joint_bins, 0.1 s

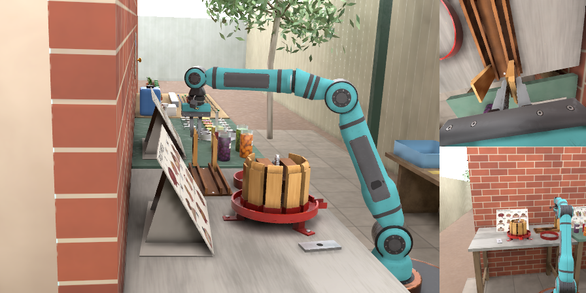R joints 21 19 71 0 89 72, 800 -288 158, 0 0 -100, 100 -7 0, 15. Camera 1168 1720 594, -22 -95 -23, -98 22 4

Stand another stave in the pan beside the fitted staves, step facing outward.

125 125 127 128 132 115 3
